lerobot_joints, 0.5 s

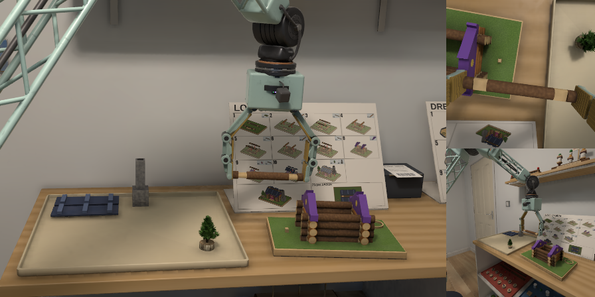R joints 49 35 93 1 53 -42, 555 -606 965, 0 2 -100, 13 99 2, 161. Torso joints 18. Base. Camera -664 -278 1355, 95 -17 -25, -17 -98 3
{"j1.pos": 49.4, "j2.pos": 34.6, "j3.pos": 93.1, "j4.pos": 0.9, "j5.pos": 53.0, "j6.pos": -42.3, "grip.pos": 91, "t1.pos": 18.1, "forward.pos": 0.0, "left.pos": 0.0, "turn_left.pos": 0.0}

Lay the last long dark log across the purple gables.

{"j1.pos": 56.1, "j2.pos": 40.3, "j3.pos": 81.9, "j4.pos": 0.3, "j5.pos": 57.6, "j6.pos": -47.1, "grip.pos": 88, "t1.pos": 18.1, "forward.pos": 0.0, "left.pos": -0.1, "turn_left.pos": 0.0}
